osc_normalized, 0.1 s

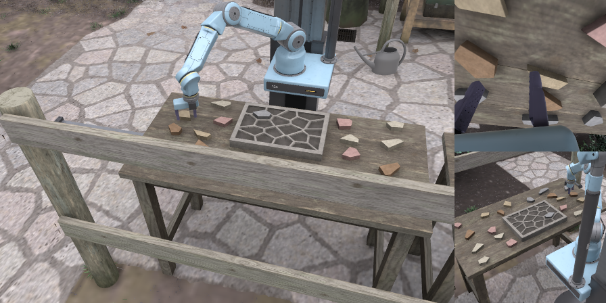R 592 -320 82, -1 1 -100, -46 89 1, 64. Base. Camera 1859 308 1184, -68 -26 -69, -30 95 -6

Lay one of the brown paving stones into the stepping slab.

[0.035, -0.097, -0.052, 0.000, 0.001, 0.227, -0.77, 0.000, 0.000, 0.000]
